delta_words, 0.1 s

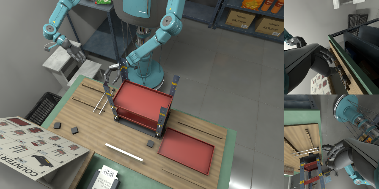R -366 761 683, 60 15 -79, 47 73 50, 16, tips 15 31 124, 24 62 125, 7 62 125. L -209 897 626, -35 46 -82, 92 0 -39, 23, tips 15 -28 124, 24 -66 125, 6 -66 125. Base. Camera 1785, -1 86 51, 100 1 0

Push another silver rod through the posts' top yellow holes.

R right 0 tipaway 0 open 1t500500500i500499500m500500500 L left 1 near 1 open 1t500500500i500500500m500500500 B500500500
